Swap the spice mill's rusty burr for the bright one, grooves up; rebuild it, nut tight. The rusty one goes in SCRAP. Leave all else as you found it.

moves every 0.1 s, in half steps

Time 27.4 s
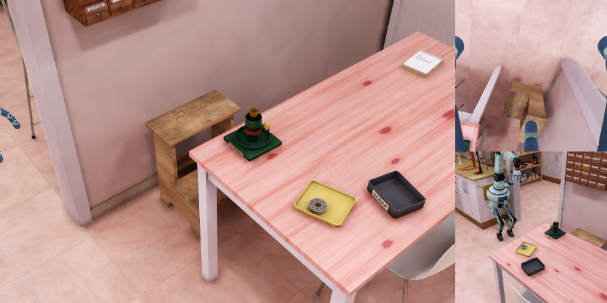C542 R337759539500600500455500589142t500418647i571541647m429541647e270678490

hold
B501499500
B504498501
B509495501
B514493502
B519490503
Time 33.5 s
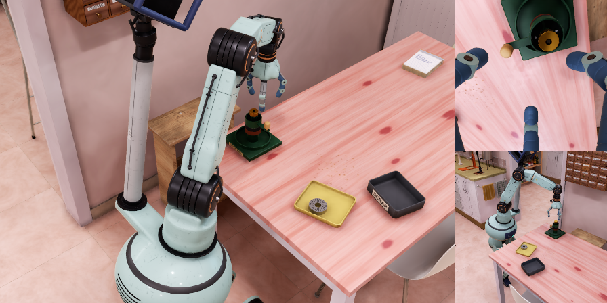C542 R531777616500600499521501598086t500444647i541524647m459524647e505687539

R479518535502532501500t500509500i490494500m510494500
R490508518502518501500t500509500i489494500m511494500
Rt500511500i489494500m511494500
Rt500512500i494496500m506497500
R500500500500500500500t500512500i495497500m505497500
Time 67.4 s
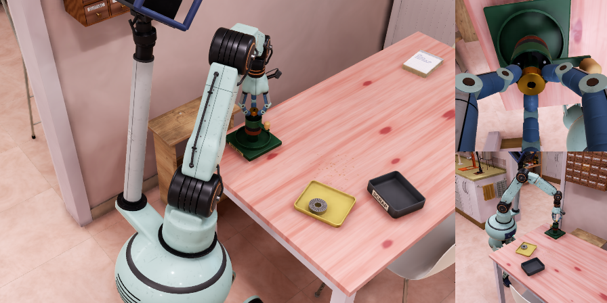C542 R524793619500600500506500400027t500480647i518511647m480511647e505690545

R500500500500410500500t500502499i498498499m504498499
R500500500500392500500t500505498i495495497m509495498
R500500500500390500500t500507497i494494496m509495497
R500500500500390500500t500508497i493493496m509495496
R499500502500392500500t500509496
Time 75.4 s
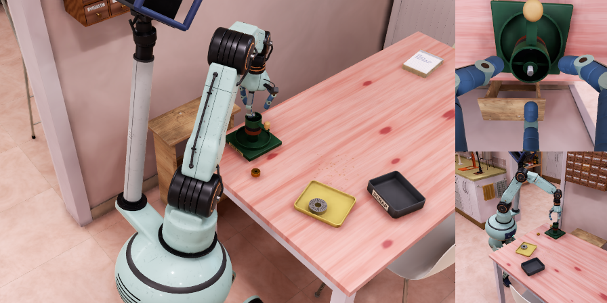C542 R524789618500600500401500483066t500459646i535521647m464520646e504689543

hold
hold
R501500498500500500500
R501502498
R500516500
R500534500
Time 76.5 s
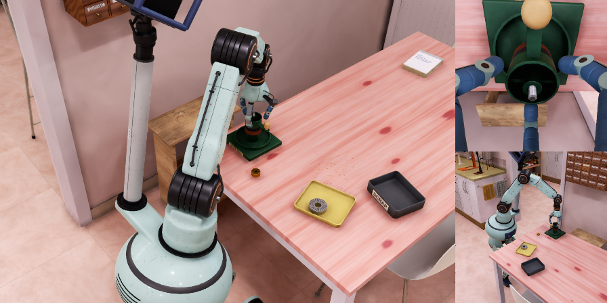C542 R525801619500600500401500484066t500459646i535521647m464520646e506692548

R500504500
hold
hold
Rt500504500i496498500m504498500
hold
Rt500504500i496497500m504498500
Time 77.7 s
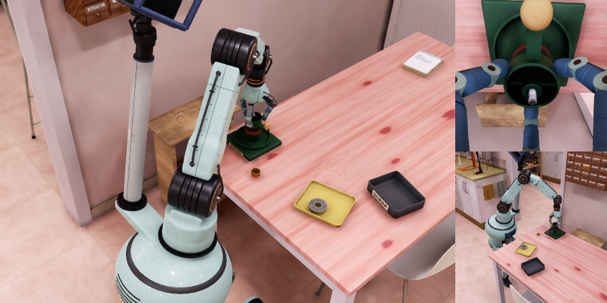C542 R524802619500600500401500484053t500466646i530517646m470518646e506692548

Rt500510497i485491495m515492495
R500498500
R500490500m514492496
R500478500
R500464500
R500454500
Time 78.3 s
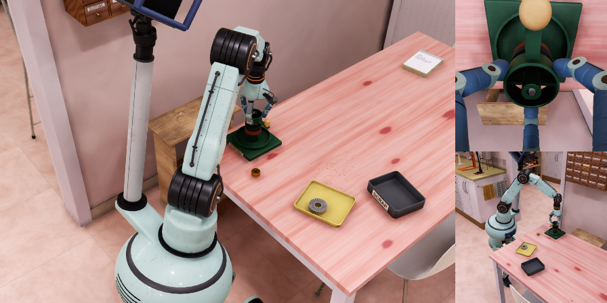C542 R524797618500600500401500484052t500466646i530517646m470517646e506691547

R502444501
R504442501
R516450497
R537464492
R564482486
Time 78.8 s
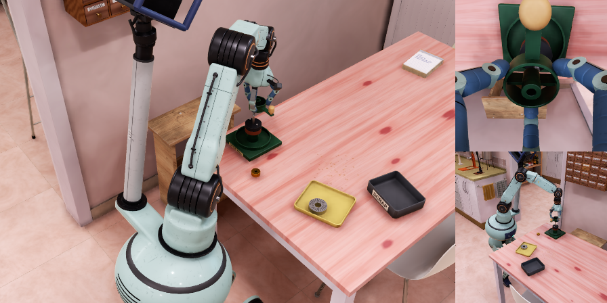C542 R528784618500600500401500484052t500466646i530517646m470517646e505688542

R587494482
R596500479
R598502479
R594514480
R583532482
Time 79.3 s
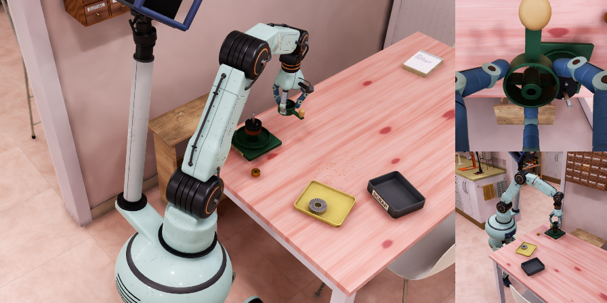C542 R553785613500600500401500484052t500466646i530516646m470517646e514692543

R569556486
R555576488
R537590492
R524598493
R512596496
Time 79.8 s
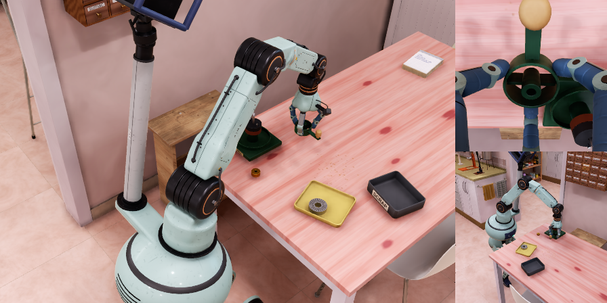C542 R567806610500600500401500484052t500466646i530516646m470517646e523701549

R505588498
R501570498
R500552500
R500534500
R500522500
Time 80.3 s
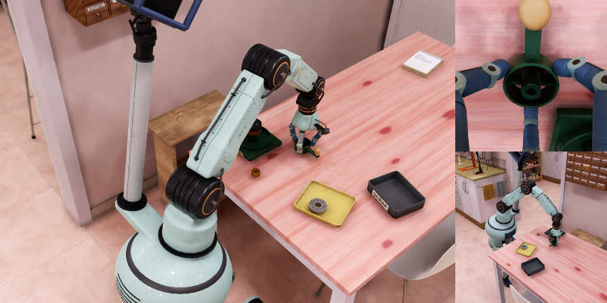C542 R568824610500600500401500484052t500466646i530516646m470517646e528708554

R500510500
hold
hold
Rt500508498i489495497m510494497
Rt500503499i496498499m504498499
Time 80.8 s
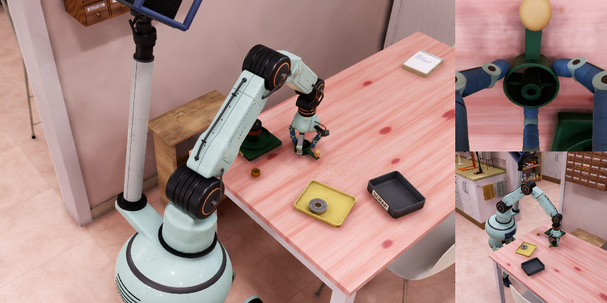C542 R568825610500600500401500484053t500466646i530517646m470517646e528709555

R500498500t500499500i501500500m499501500
R500496500t500497500i503501500m498502500
R500488500t500495500i504502500m496502500
R500476500
R500454500i503502500
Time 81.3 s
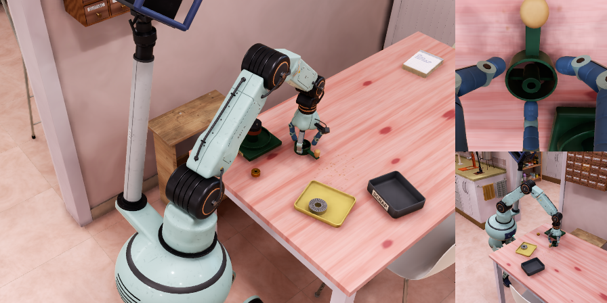C542 R568821610500600500401500484063t500461646i534519646m466520646e527707554

R497432501t500499500m499501500
R493414502t500499500m499501500
R488404504
R472404507
R452414511i500501500
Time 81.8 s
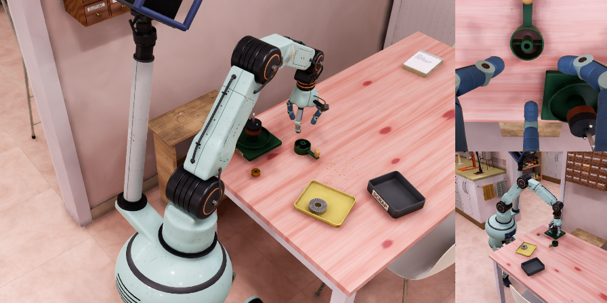C542 R563797611500600500401501484065t500460646i535520646m465520646e520698547

R429434515
R413456518
R402478521
R397494521
R399502522
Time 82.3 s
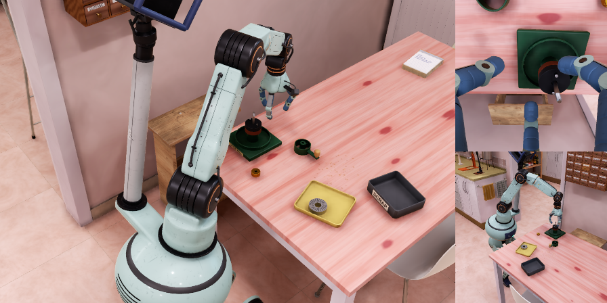C542 R538789616501600500401501484065t500460646i535520646m465520646e509690543

R411504519
R433502515
R454500509
R477500505
hold
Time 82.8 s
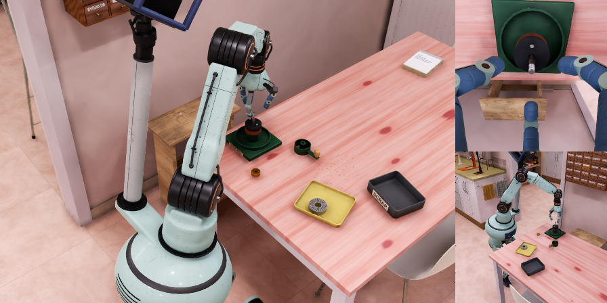C542 R524789619501600500401501484065t500460646i535520646m465520646e504689543

hold
hold
R500524500
R500548500
R502566501
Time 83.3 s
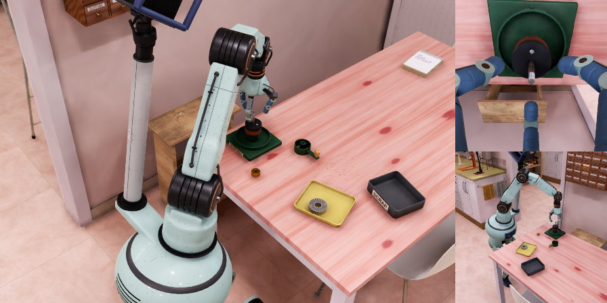C542 R524796619500600500401500484065t500460646i535521646m465520646e505690545

R502572501
R501560498
R501538498
R500518500
hold
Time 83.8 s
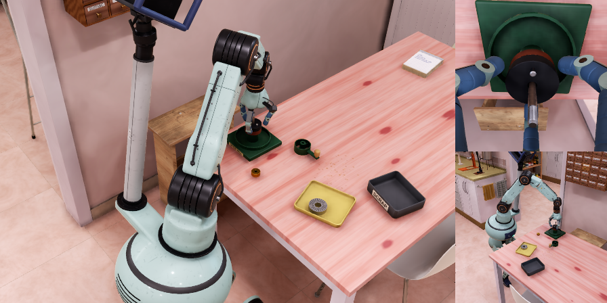C542 R525807619500600500401500484065t500460646i535521646m465520646e507694551

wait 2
Rt500504500i496497500m504498500
hold
Rt500504500m504498500
Rt500504500i496498500m504497500
Rt500504500i496498500m504497500
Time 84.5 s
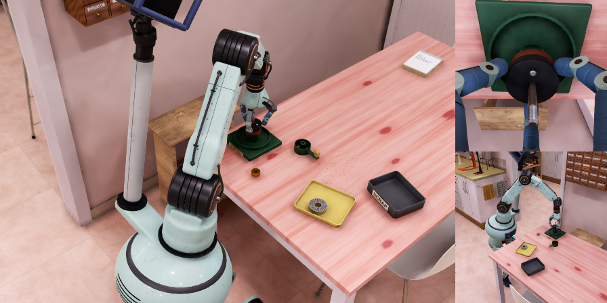C542 R525807619500600500401500484056t500465646i531518646m469518647e507694551

Rt500504500i496498500m499500500
Rt500504501i501501500m499501500
Rt500501500i497498499m504498499
Rt500505498i491495497m510494497
Rt500509496i485491495m515491495
R500494500t500510497i485491495m515492495
R500482500
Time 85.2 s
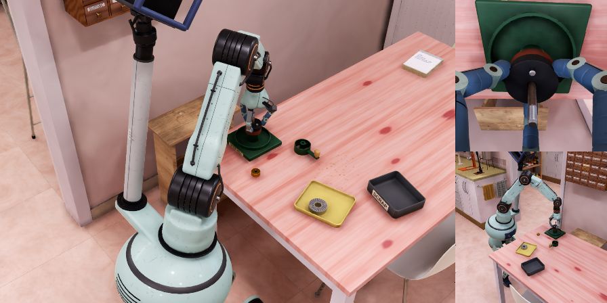C542 R524807619500600500401500484051t500468646i529516646m470517646e507694551

R500462500
R500444500
R500430500
R502424501
R507432492
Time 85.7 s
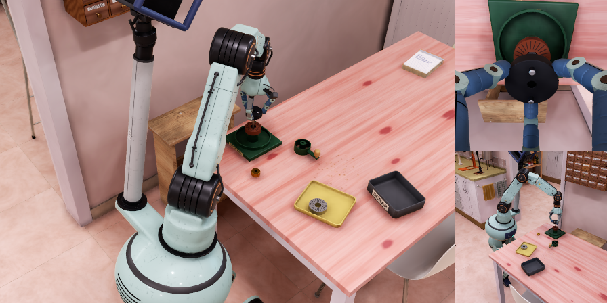C542 R525792618500600500401500484051t500468646i529516646m470517646e505690544

R519450477
R536470453
R555488428
R563498416
R564502414
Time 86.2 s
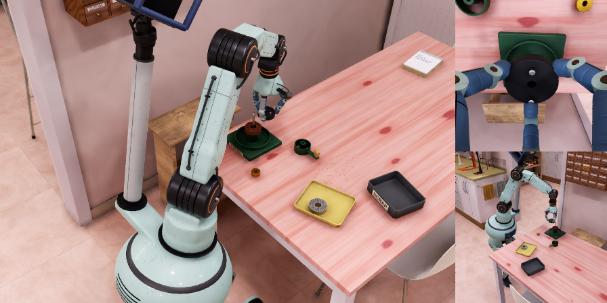C542 R536785604500600500401500484051t500468646i529516646m470517646e505684533

R557518422
R548548436
R536576451
R525596466
R514604479
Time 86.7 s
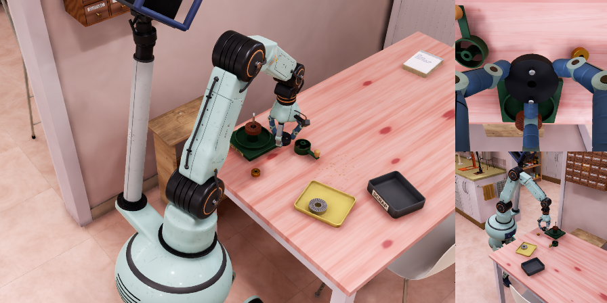C542 R547801588500600500401500484051t500468646i529516646m470517646e510685532

R508608490
R502594494
R499574497
R500550500
R500532500
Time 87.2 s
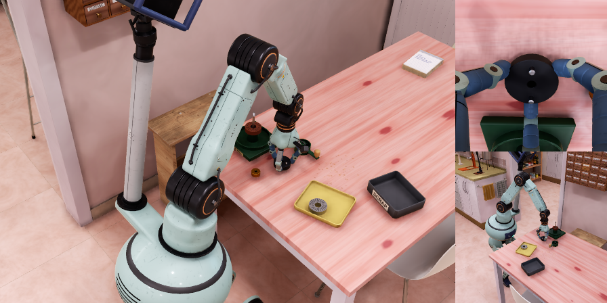C542 R548824587500600500401500484051t500468646i529516646m470517646e518694542

R500518500
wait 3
Rt500508498i490494497m510495498
Rt500503499i496498499m504498499
Rt500499500i501500500m499500500
R500496500t500497500i503501500m497501500
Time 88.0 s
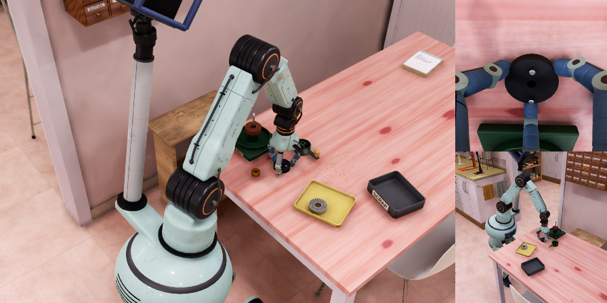C542 R548826587500600500401500484053t500467646i530517646m469517647e519695544

R500486500t500495500i504502500m496502500
R500474500t500492500i505504500m495504500
R500456500t500494500i504503500m497502500
R500434500t500497500i502502500
R497414503
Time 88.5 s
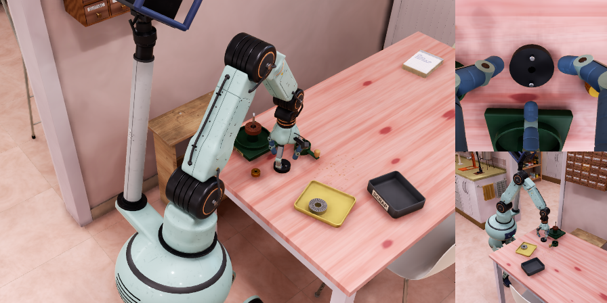C542 R548816587500600500401500484066t500459646i535520646m464520647e515690538

R495404509
R488402517
R479408529
R464428547
R453450562
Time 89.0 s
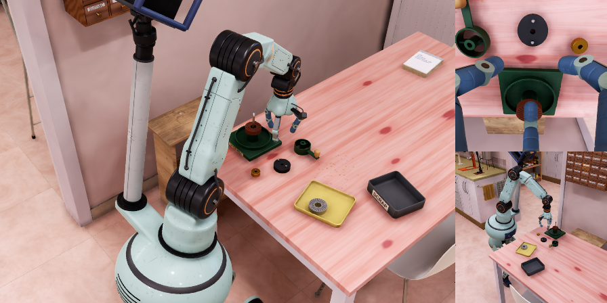C542 R543792594501600500401501484066t500459646i535520646m464520647e507684530

R444476574
R441494579
R442502579
R448504571
R457504555
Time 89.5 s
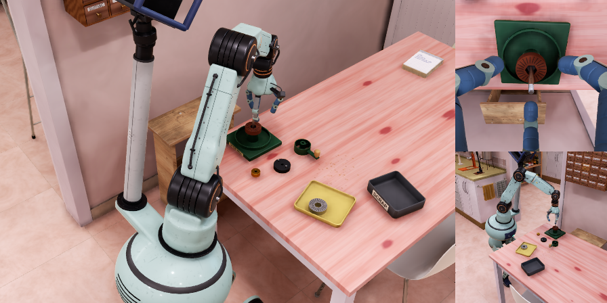C542 R528789614501600499401500484066t500459646i535520646m464520647e505688540

R473502535
R487500519
hold
hold
hold
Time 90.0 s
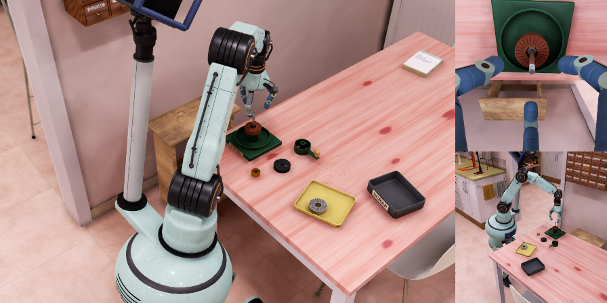C542 R524789619500600500401500484066t500459646i535520646m464520647e505689544

R501518498
R501538498
R500560500
R500574500
R500570500
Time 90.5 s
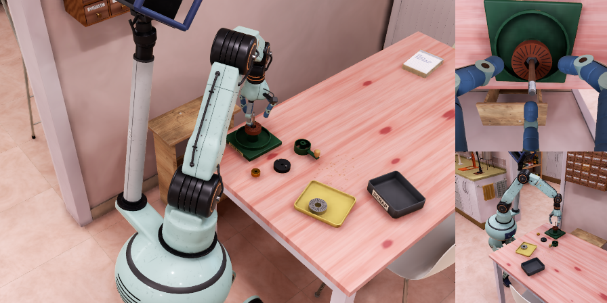C542 R524801619500600500401500484066t500459646i535520646m464520647e506692548

R501558498
R501540498
R500526500
R500514500
hold
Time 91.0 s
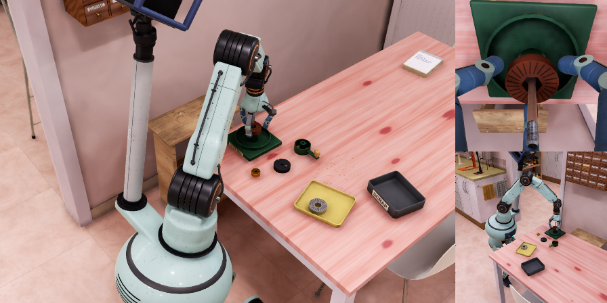C542 R525811619500600500401500484066t500459646i535520646m464520647e508696553

hold
hold
Rt500505500i496498500m504498500
hold
Rt500505500i496498500m504498500
Rt500505500i496497500m504498500
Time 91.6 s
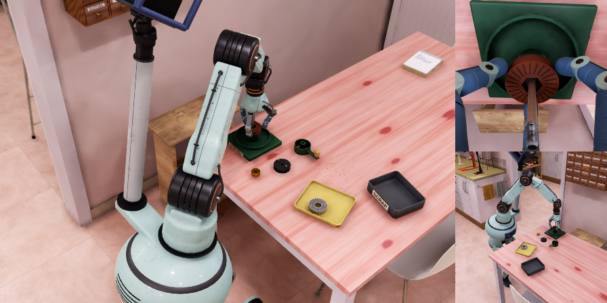C542 R525811618500600500401500484058t500464646i532519647m468518647e508696552

Rt500505500i496497500m504498500
Rt500501500i499500500m501500500
Rt500504499i494497498m506496498
Rt500508497i488493496m512493496
Rt500511497i485491495m515491495
R500500500
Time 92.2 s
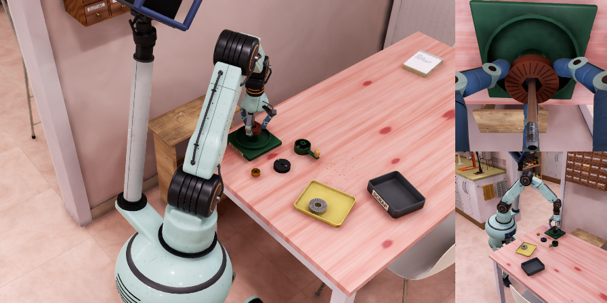C542 R525811618500600500401500484053t500467646i530517646m469517646e508696552

R500492500t500510497
R500478500
R500456500
R500432500
R500414500
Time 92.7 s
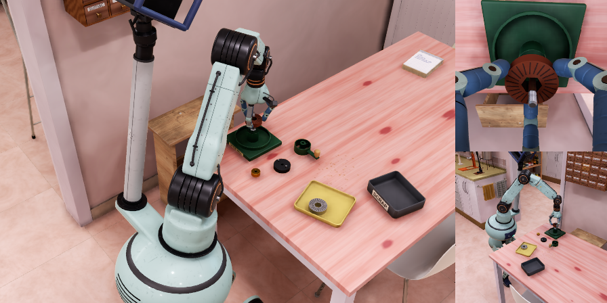C542 R525800618500600500401500484053t500466646i530517646m469517646e506693549

R500408500
R508424494500502500500
R525446488500506500500
R550470473499508502500
R574488458499510502500
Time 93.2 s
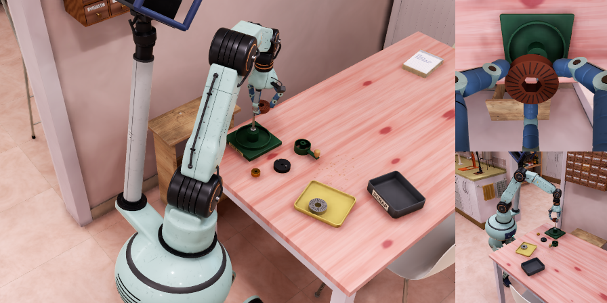C542 R532785614500600500401500488053t500466646i530517646m469517646e506688540

R588496448500512500500
R593498446500514500500
R593500446498516499500
R593500446499518497500
R595498446499518497500
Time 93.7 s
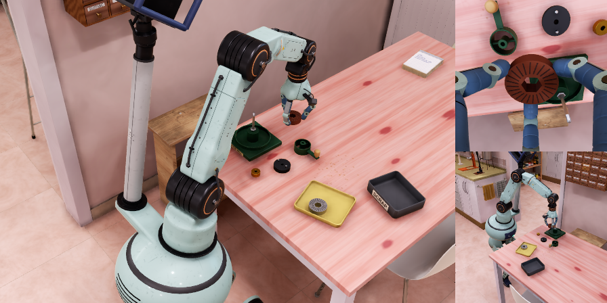C542 R558785600500600500400500503053t500466646i530517646m469517646e512687535

R596498445500518500500
R594500444500518500500
R593500446499520497500
R593498446499520497500
R594498444498520499500
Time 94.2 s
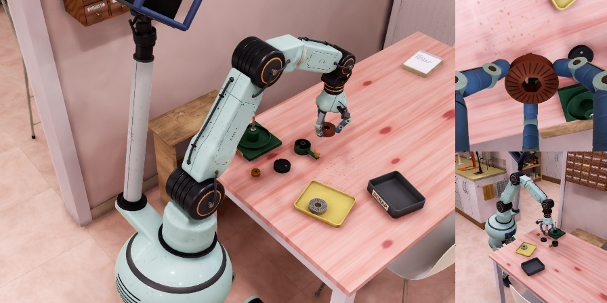C542 R583785585499600500402499521053t500466646i530517646m469517646e521691533

R593498446500520500500m514493496
R593500446501520498500
R595500446499520497500
R593498446498520499500
R593500446499520497500
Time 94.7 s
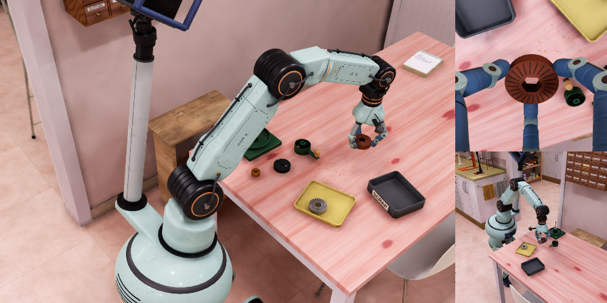C542 R609785570499600500408499539053t500466646i530517646m470517646e534698532

R594502444501518498500
R591508445501516498500
R591518447498516499500
R585534451498514499500
R577552457501514498500
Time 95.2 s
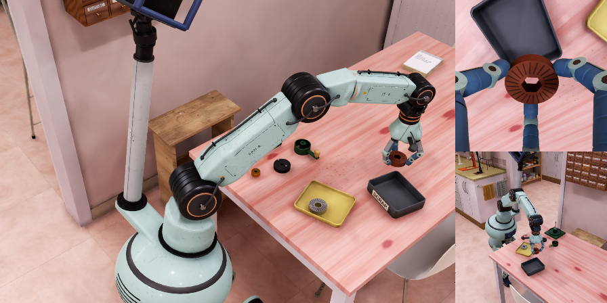C542 R633791556499600500415499552053t500466646i530517646m470517646e551714529

R556566467501512498500
R533578480501510498500
R513576492
R503558499
R498532499
